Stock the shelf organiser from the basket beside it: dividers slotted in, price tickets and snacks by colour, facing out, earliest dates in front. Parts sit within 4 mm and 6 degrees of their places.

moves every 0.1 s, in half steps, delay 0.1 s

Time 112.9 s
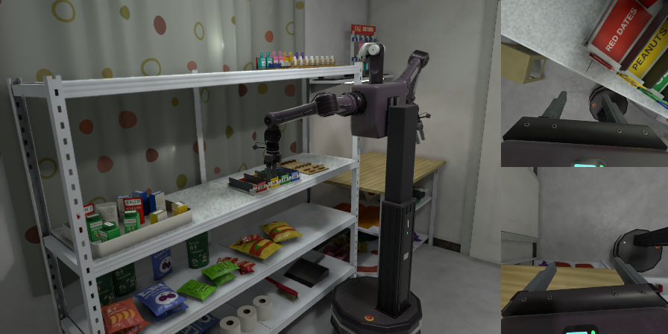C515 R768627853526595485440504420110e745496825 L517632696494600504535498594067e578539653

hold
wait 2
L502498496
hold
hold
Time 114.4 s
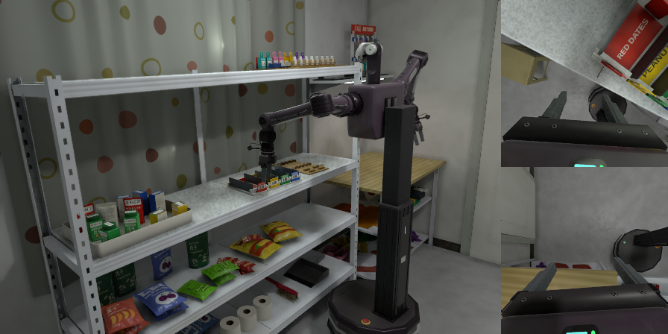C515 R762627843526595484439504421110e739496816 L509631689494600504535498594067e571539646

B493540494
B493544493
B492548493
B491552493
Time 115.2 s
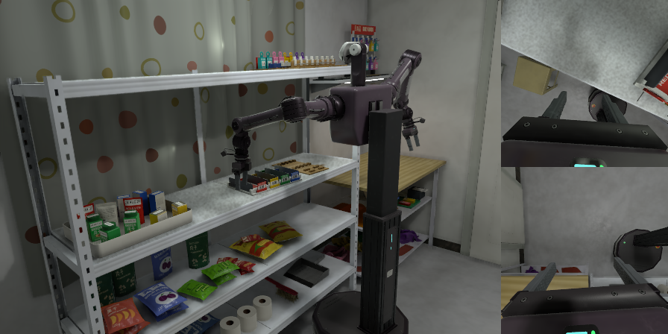C515 R738627805525595483435504424110e715496780 L478632662494600504539498592067e540539618

L501500497 B490562491
B490563490
B490563490
B489563490
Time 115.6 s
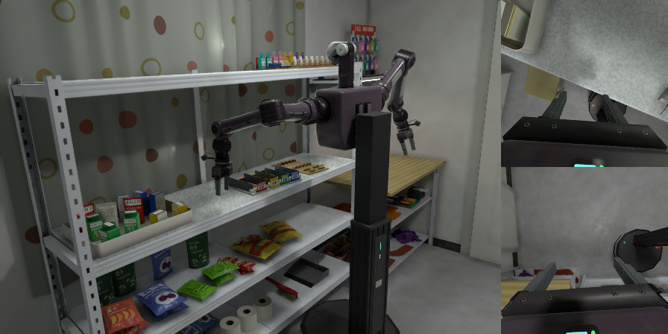C515 R721627781525595483433504426110e698496757 L458632646494600504542498591067e518539600

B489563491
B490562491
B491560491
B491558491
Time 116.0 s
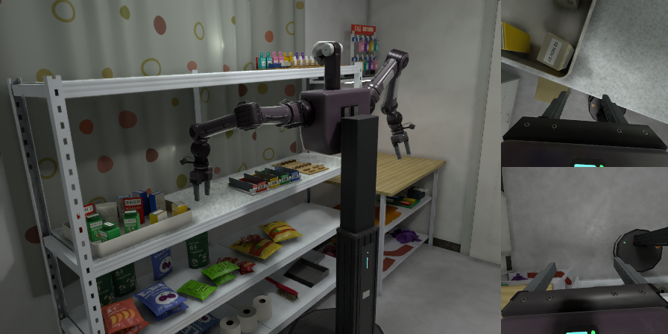C515 R704627757524595482431504428110e680496734 L437632630494600505545498589067e496539583

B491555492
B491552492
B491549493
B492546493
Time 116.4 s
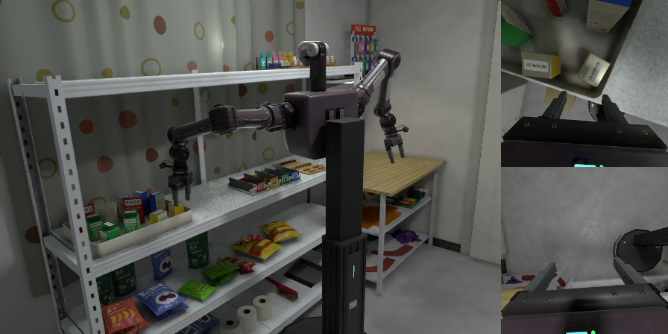C515 R688627737524595481429504430110e663496714 L418632617495600505547498588067e475539568

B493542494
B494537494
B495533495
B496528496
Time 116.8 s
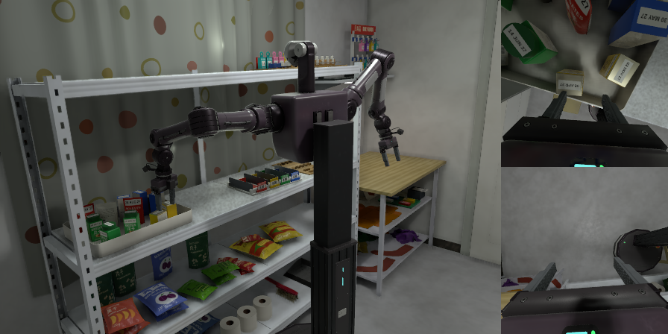C515 R677627722523595481428504431110e651496699 L404632607495600505549498587067e460539557

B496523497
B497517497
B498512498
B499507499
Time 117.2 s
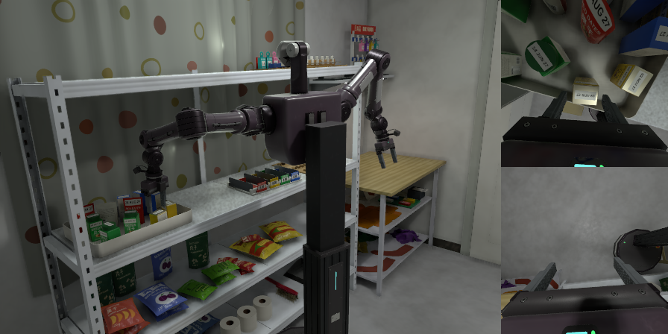C515 R670627715523595481427504432110e643496691 L397632603495600505549498587067e451539551

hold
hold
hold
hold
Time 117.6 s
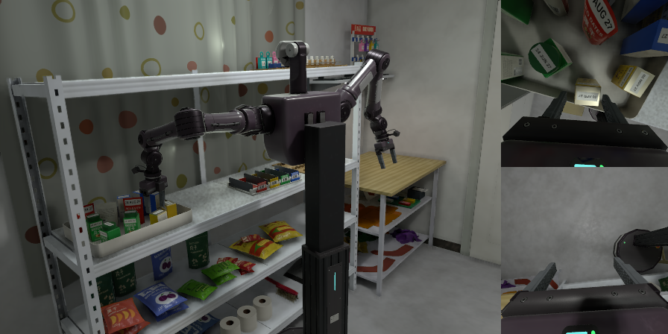C515 R670627714523595481427504432110e642496690 L396632602495600505549498587067e449539550

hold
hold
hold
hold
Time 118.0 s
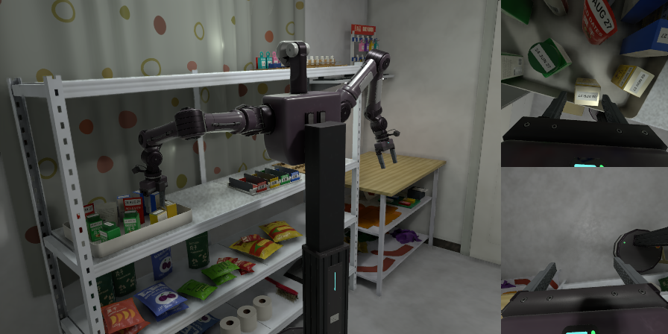C515 R670627714523595481427504432110e642496690 L396632602495600505549498587067e449539550

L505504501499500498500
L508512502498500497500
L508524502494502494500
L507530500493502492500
